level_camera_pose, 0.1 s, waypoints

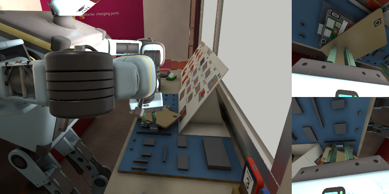R -1 374 607, 9 97 23, -100 9 2, 24. L 13 379 786, -3 100 -7, 4 -7 -100, 24. Base. Camera 460, -2 40 92, 100 4 0
R500593402509597523400509502024 L503595447497600493504493400024 B500500500

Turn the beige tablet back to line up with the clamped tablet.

R496595407511597522418496558024 L507595447494599490484489402024 B500501500
